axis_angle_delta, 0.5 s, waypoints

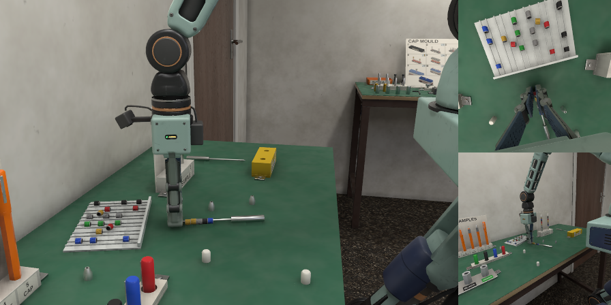R 518 67 23, 1 0 -100, 27 -96 0, 8. Base. Camera 298 717 340, 18 -94 -29, -98 -18 0

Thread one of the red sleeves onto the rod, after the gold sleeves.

position: -1.5 -0.4 0.0; rotation: -0.18 0.98 0.01 0.5; gripper: 2.3
base: 0.0 0.0 0.0
